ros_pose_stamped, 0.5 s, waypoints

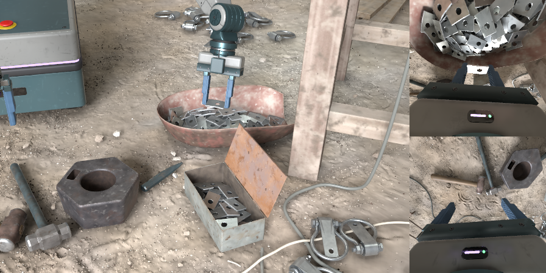R 692 26 279, 0 0 -100, 0 100 0, 110. L 453 545 121, 30 -18 -94, 51 86 0, 47. Camera 1583 223 805, -80 21 -56, 24 97 2
right_pose: {position: {x: 0.6917, y: 0.0260, z: 0.2794}, orientation: {x: 0.000, y: -1.000, z: 0.001, w: 0.001}}
right_gripper: {position: 0.1100}
left_pose: {position: {x: 0.4529, y: 0.5448, z: 0.1213}, orientation: {x: 0.259, y: 0.950, z: -0.047, w: 0.170}}
left_gripper: {position: 0.0475}

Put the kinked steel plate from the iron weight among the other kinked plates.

right_pose: {position: {x: 0.6918, y: 0.0264, z: 0.2788}, orientation: {x: 0.000, y: -1.000, z: 0.000, w: 0.001}}
left_pose: {position: {x: 0.4414, y: 0.5581, z: 0.1093}, orientation: {x: 0.258, y: 0.950, z: -0.046, w: 0.168}}
left_gripper: {position: 0.0420}
